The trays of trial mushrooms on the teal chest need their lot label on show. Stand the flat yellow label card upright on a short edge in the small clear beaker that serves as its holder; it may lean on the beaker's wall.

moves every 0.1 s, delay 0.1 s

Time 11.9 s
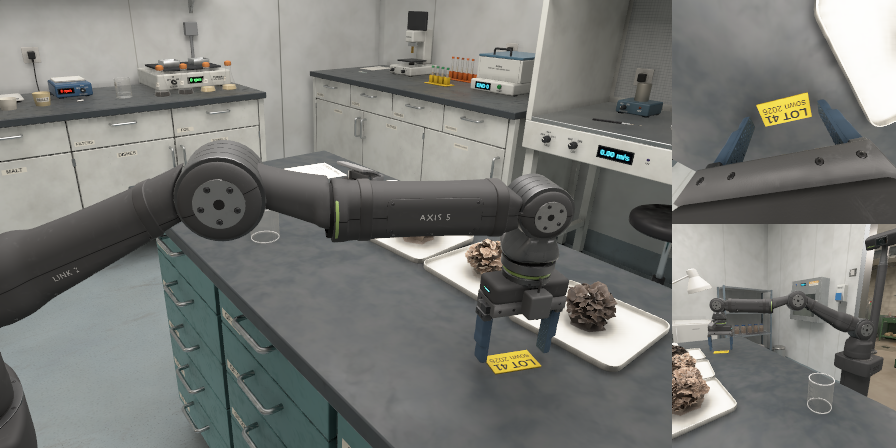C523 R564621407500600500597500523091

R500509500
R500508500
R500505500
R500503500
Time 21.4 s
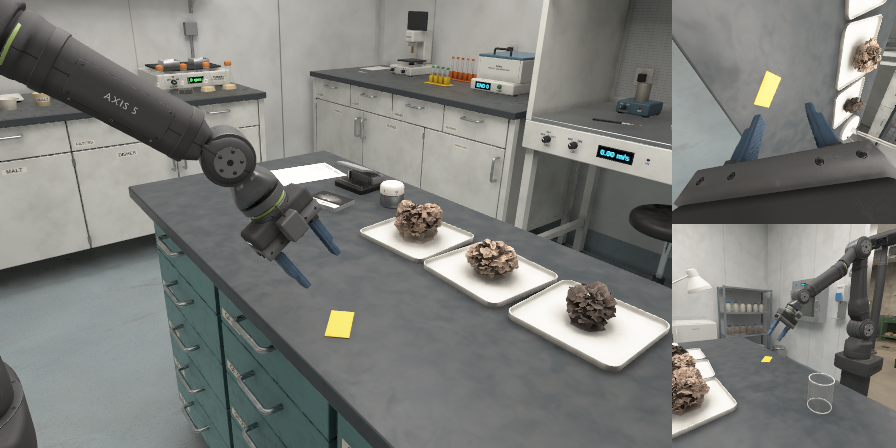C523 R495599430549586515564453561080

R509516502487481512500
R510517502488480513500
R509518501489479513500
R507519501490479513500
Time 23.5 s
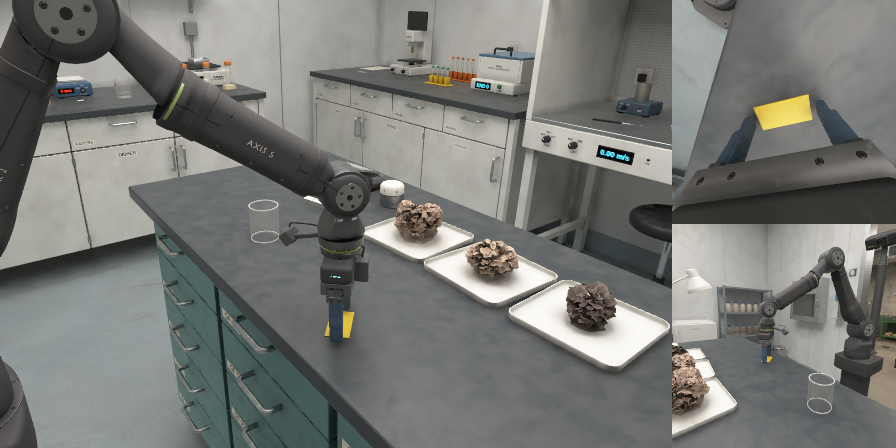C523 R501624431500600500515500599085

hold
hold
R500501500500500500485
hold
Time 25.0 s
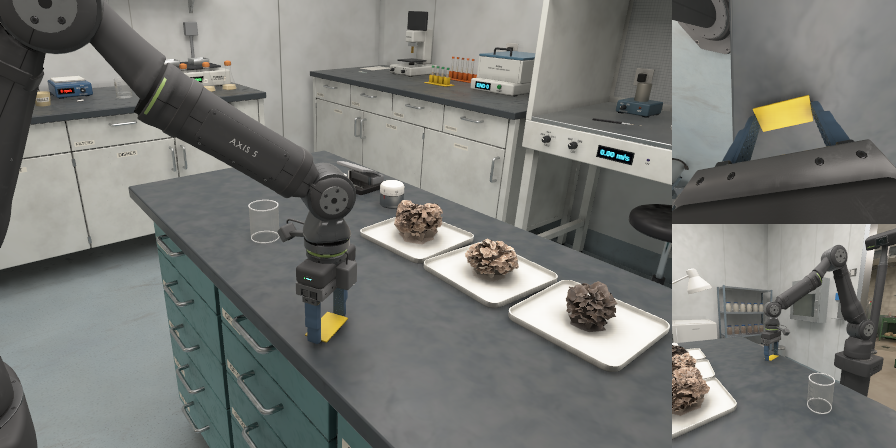C523 R495623427500600500553500585074

R484500489500531500500
R483500490500530500500
R484500491500529501500
R487501492500524501500
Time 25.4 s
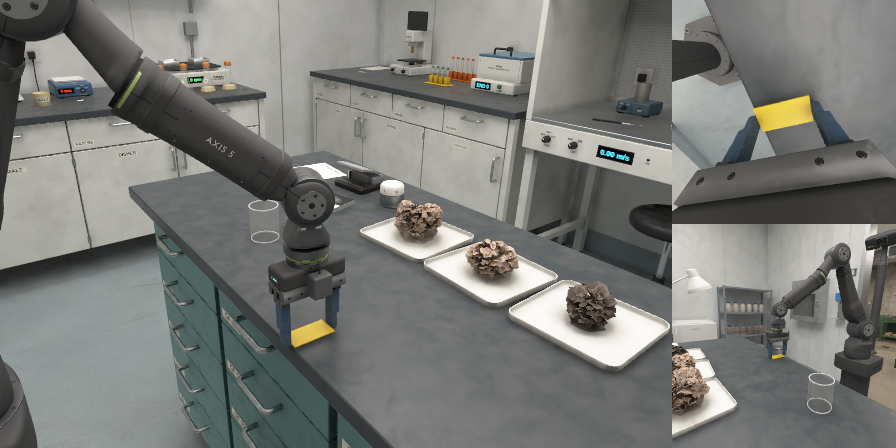C523 R487624422500600500588500548074

R490503493500519500500
R493502495500514500500
R497501498500508500514
R498501499
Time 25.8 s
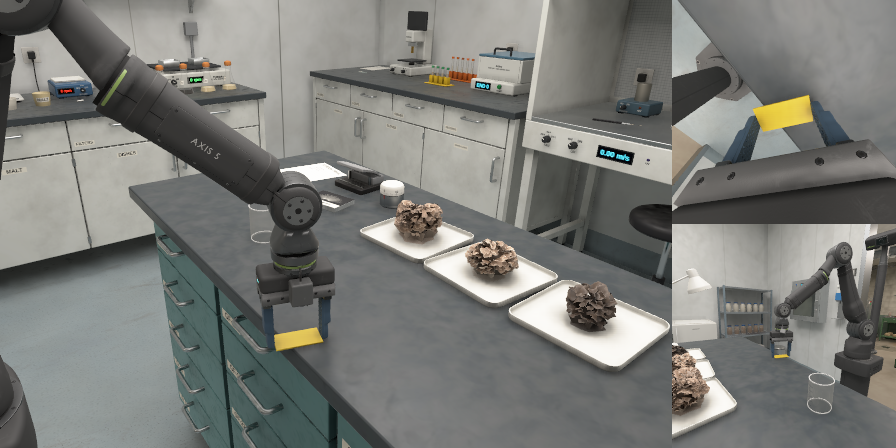C523 R484624420500600500596500528074

R499500500500501500500
R500500500
hold
hold
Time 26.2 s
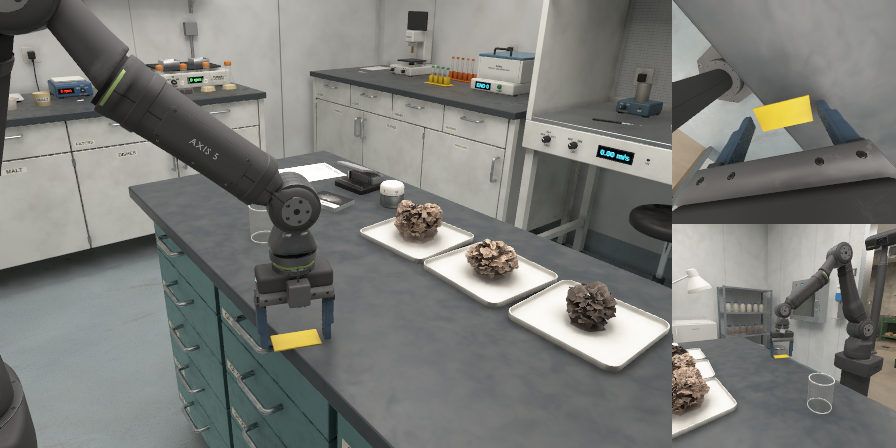C523 R484624420500600500597500526088

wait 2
R500500500500500497500
R500499500501500494500
R499497500503500488500
R498497499505500483500
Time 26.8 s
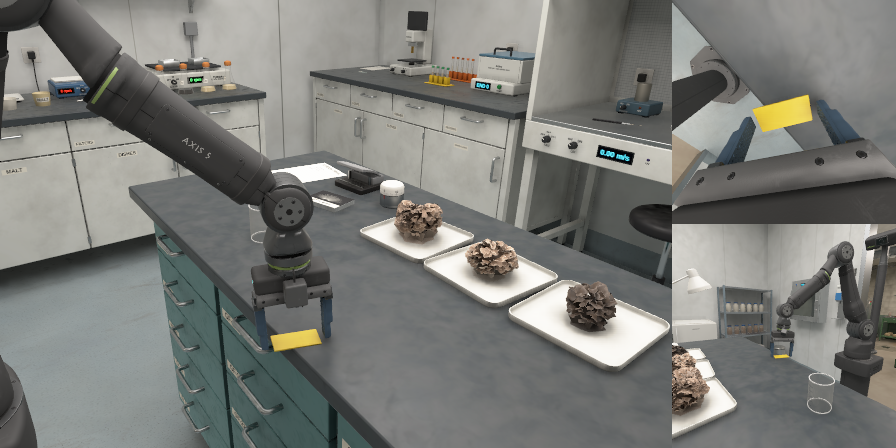C523 R483624420510599502596490526088

R495498499506500479500
R493499498507500475500
R492499498507500474500
R492500498507500475500
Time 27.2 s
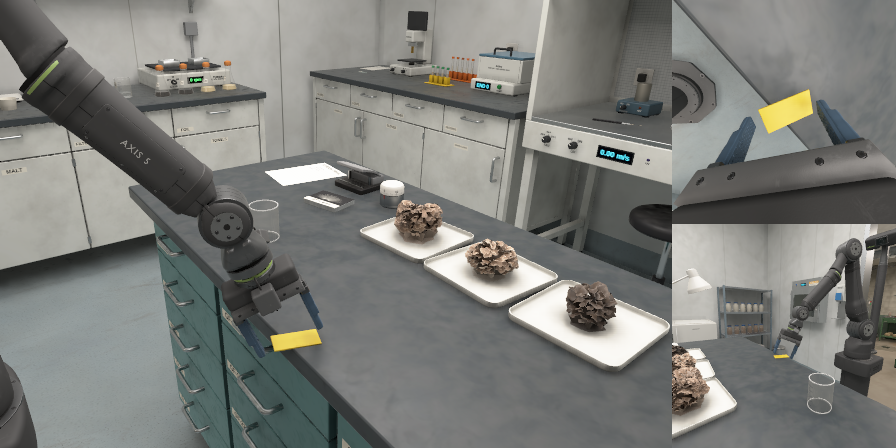C523 R481624420539591510588459524088

R491500498507500474500
R492499498507500474460
R494499497507500474460
R497500499507500474460
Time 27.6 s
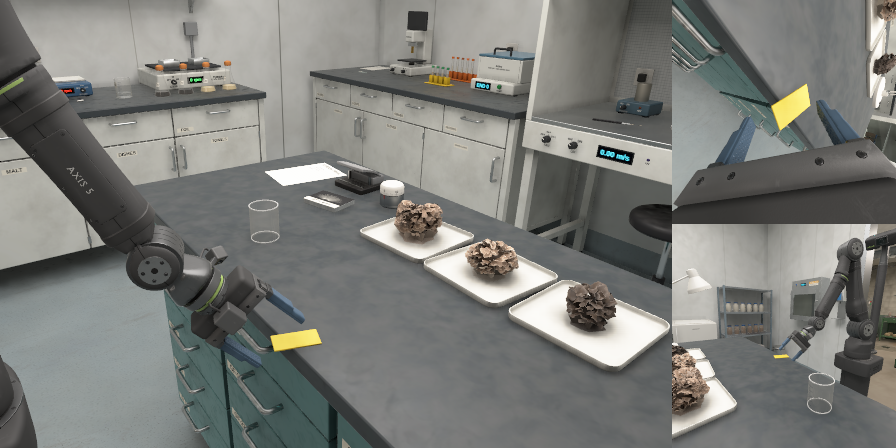C523 R477623418574565520562424517088

R500501500507500474500
R502501501507500475460
R502501501506500478469
R502500501505500483500
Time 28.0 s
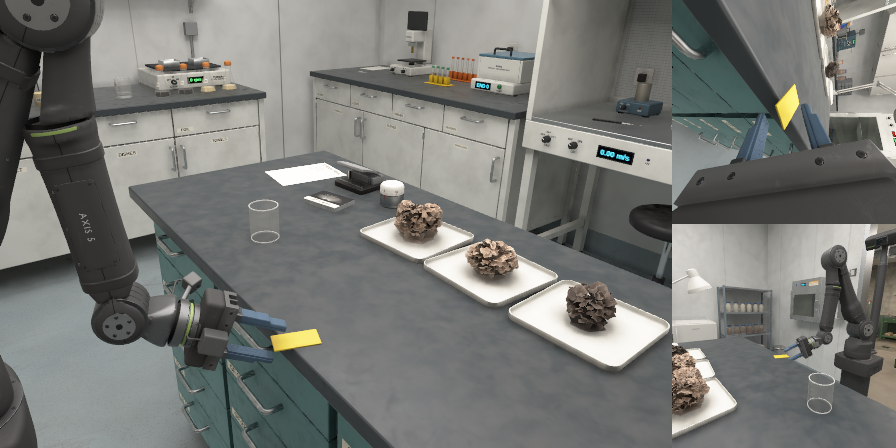C523 R477624419590536524534407509041

R502500500504500488500
R501500500502500492500
hold
hold
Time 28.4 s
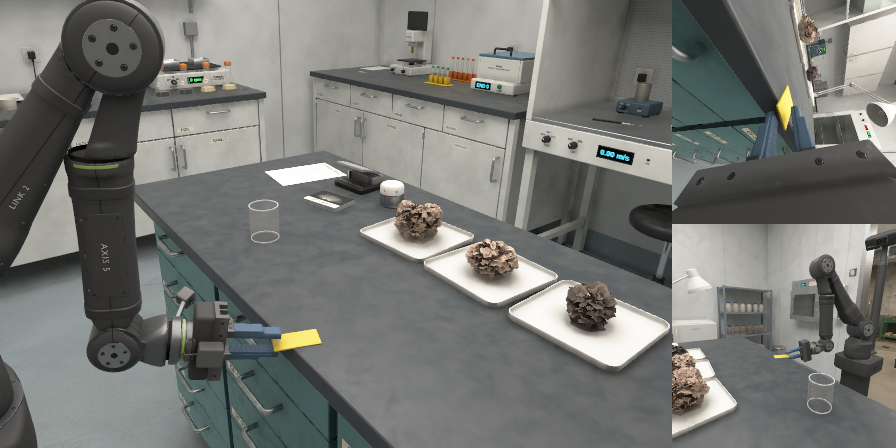C523 R477624419595520525519402505022

hold
hold
hold
R500500500500500500478
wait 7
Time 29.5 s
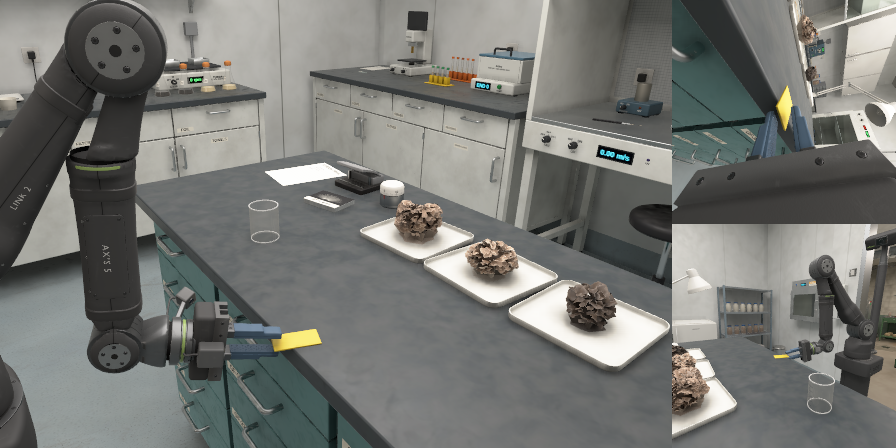C523 R477624419595519525519402505015

hold
R500501500500500500500
hold
hold
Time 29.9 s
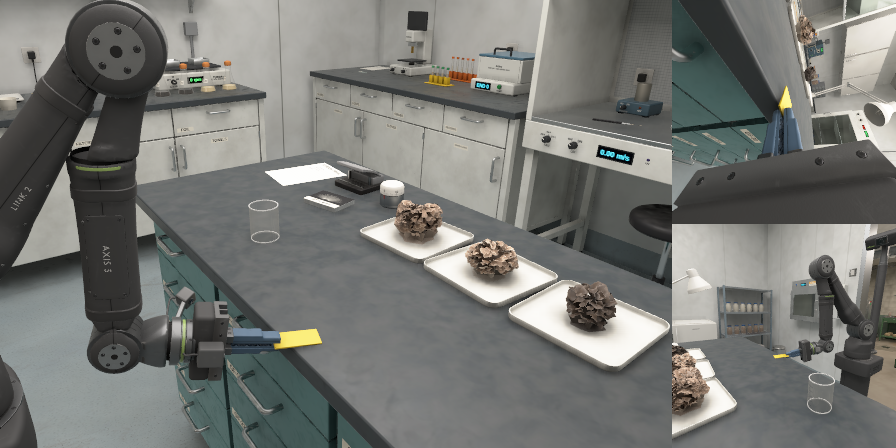C523 R477623419595518525518402505003

R502496501499499503504
R504489504498499506500
R505480509497498510500
R505471515497497512500
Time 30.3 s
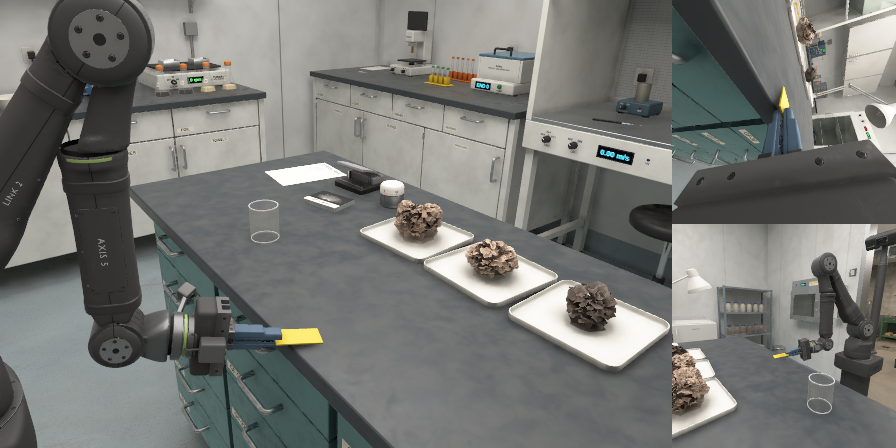C523 R478620420593524526523403507002

R502467522496495514500
R498465531494493517500
R495466537493491518500
R492467544493489517500
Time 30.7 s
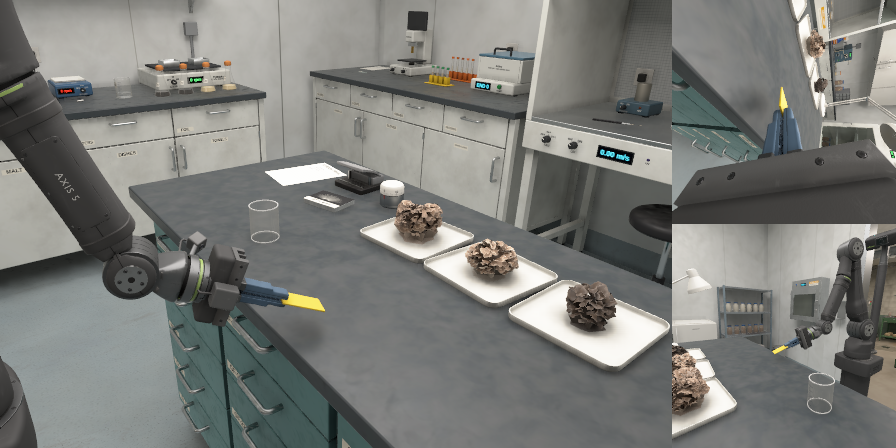C523 R479607429585543530540410515002

R490471547492489517500
R488478547493489515500
R487482546493489513500
R486483551492489513500
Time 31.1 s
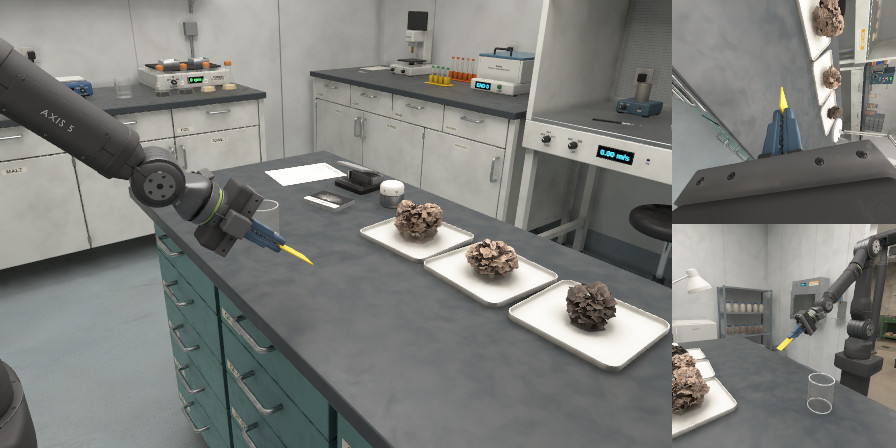C523 R475593451564567537558426534002

R485484556491488514500
R484487558490488514500
R484489559489488514500
R484492558488488513500
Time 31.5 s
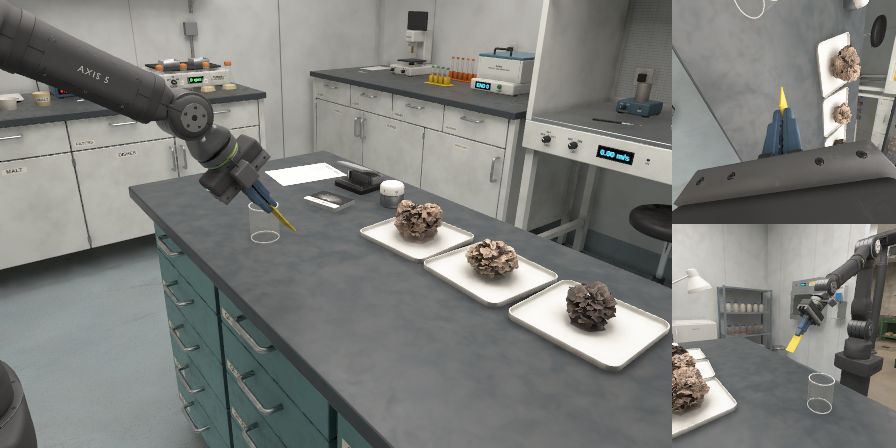C523 R468586475543583535564445554002

R485495557488489513500
R486498558487490514500
R487500554486491513500
R490503546486492512500
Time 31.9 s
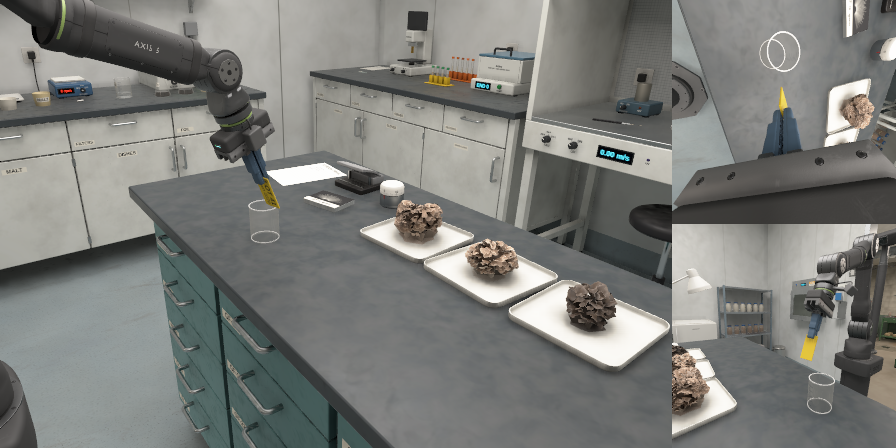C523 R462583497523594525563466570002

R493505535487494511500
R497505521491497507500
R499504511495499504500
R500502505497500502500
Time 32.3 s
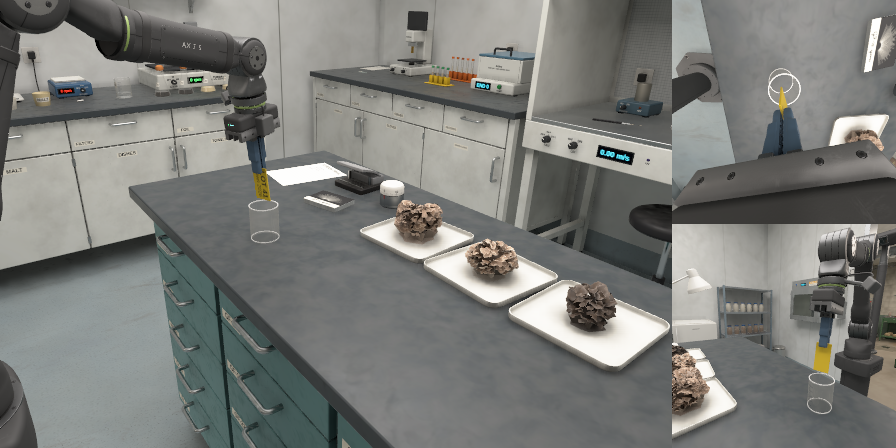C523 R459585514506600507559491580002

hold
hold
R501500500
hold
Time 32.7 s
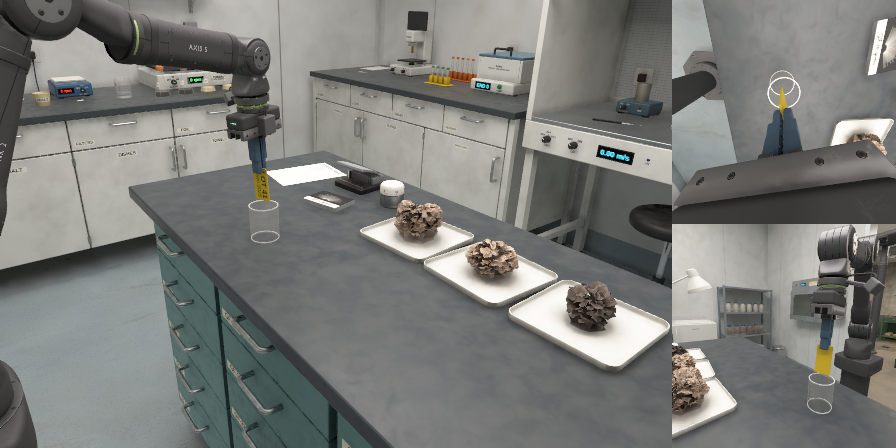C523 R459585515505600505559493580002

hold
R500505499
R499511499
R499519499
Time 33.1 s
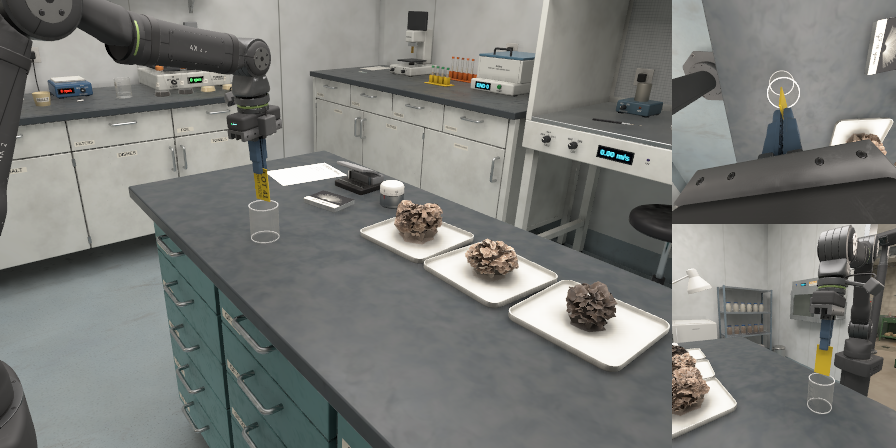C523 R459587515505600505559493580002

R499525499
R499527499
R500527499
R500523500
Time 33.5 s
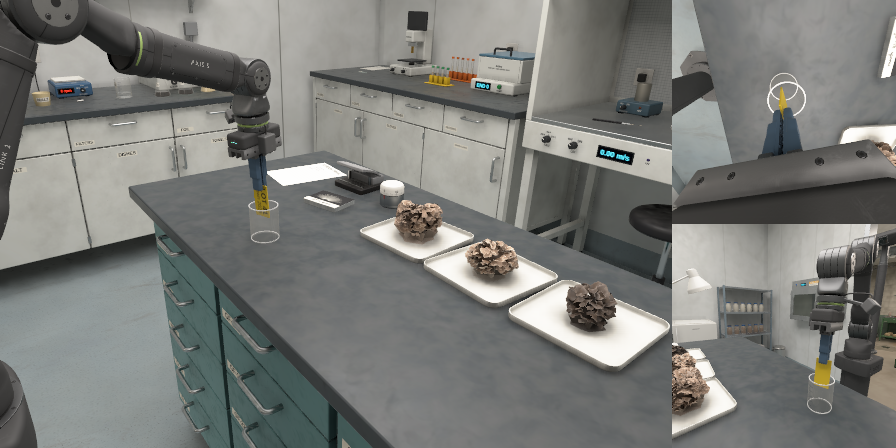C523 R459598514504600505559494580002

R500520500
R500516500
R500513500
R500508500
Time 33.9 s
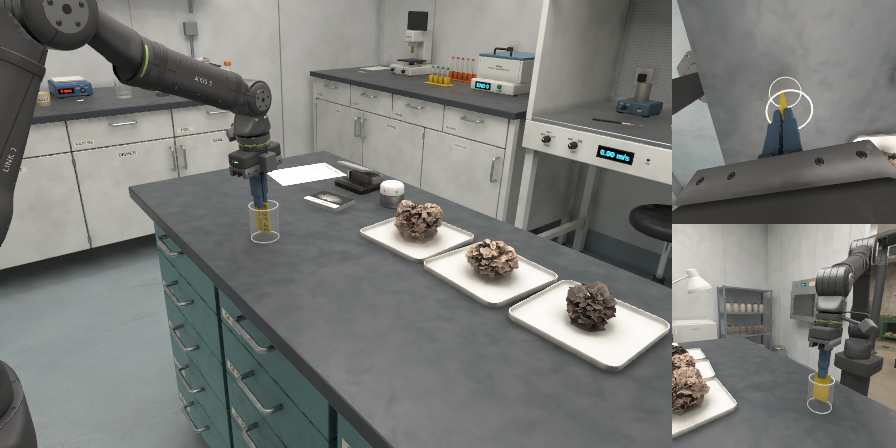C523 R459606514504600505559493580002

R500505500
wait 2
R500501500500500500510
R500501500500500500507
hold
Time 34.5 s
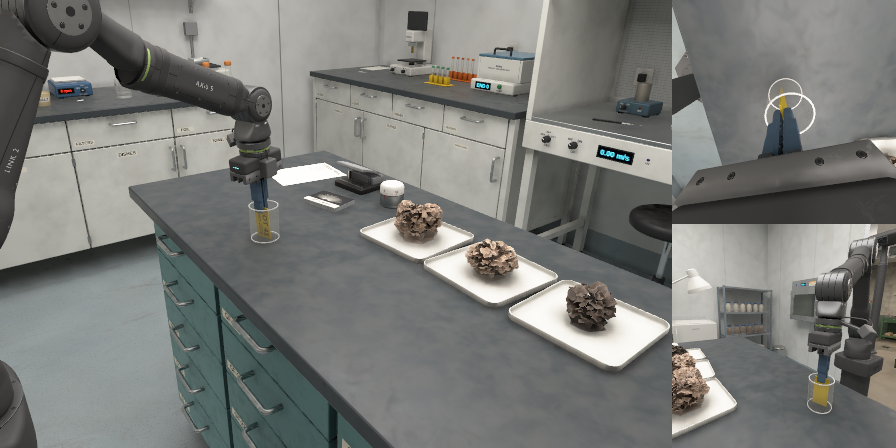C523 R459607514505600505559493580002

hold
hold
hold
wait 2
R500497500
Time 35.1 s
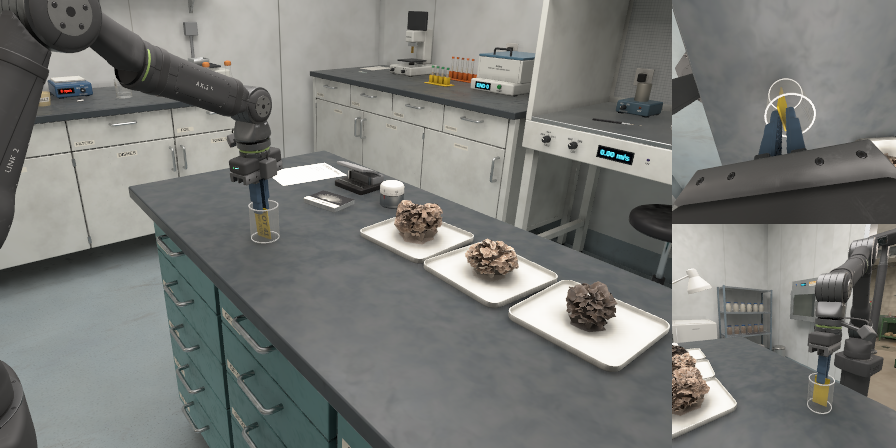C523 R459608514505600505559493580009

R500494500
R499489499
R499484499500500500540
R498475498500500500540
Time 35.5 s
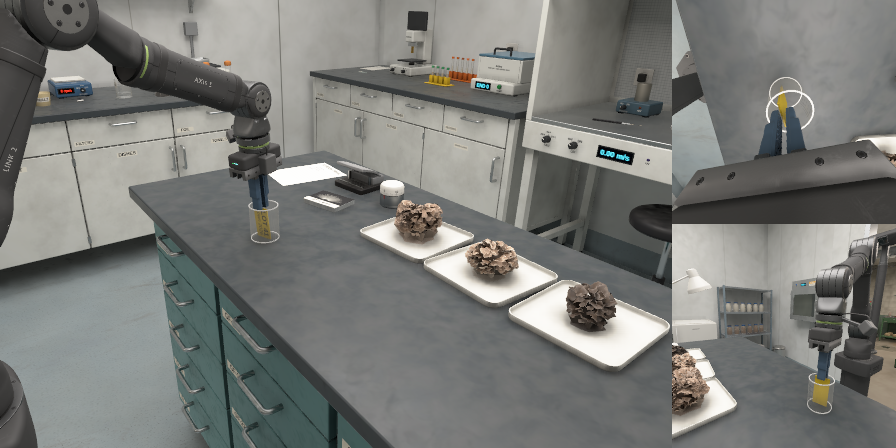C523 R459604514505600505559493580009

R497469496500500500540
R495467493500500500540
R493468491499500500540
R493475491499500500540
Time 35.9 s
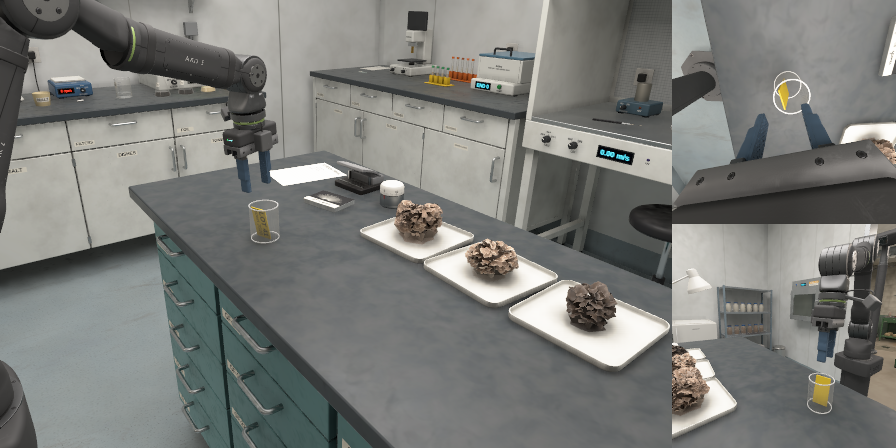C523 R456589511505600505559493580056

R495485493500500501540
R498494496500500501533
hold
hold
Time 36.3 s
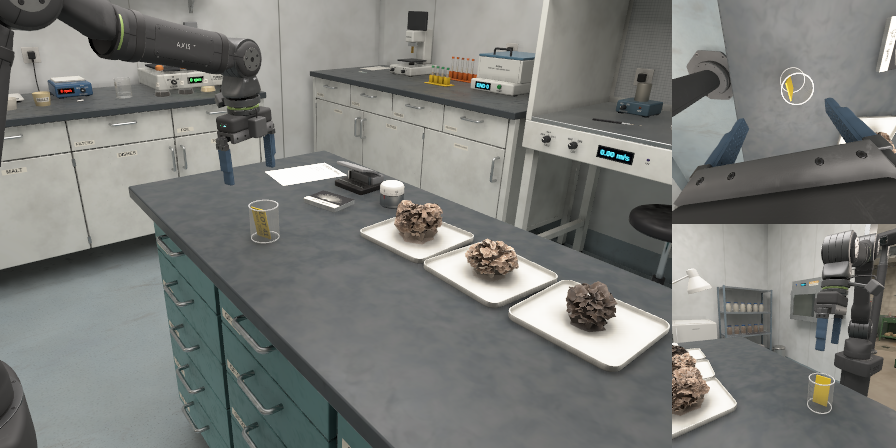C523 R455585509504600505559494580110

hold
hold
hold
hold
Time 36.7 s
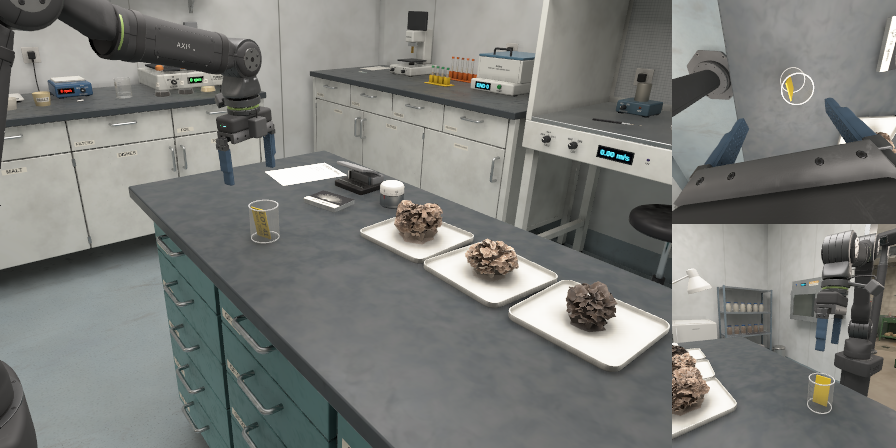C523 R455585509504600504559494580110

hold
hold
hold
hold
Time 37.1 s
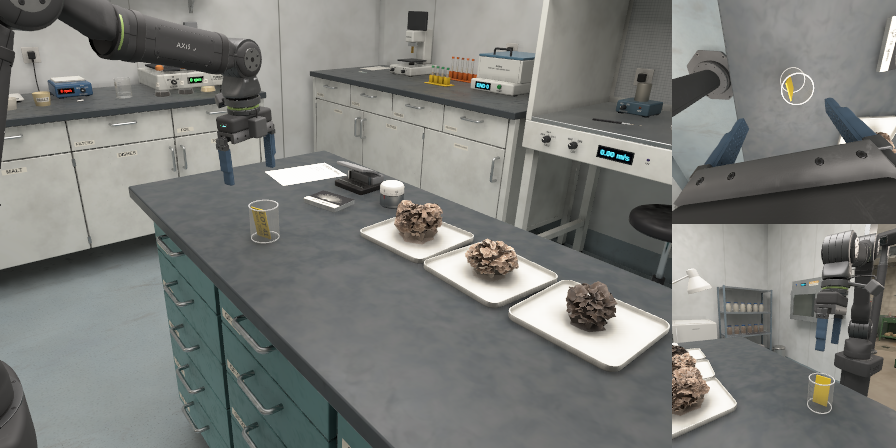C523 R455585509504600504559494580110

done
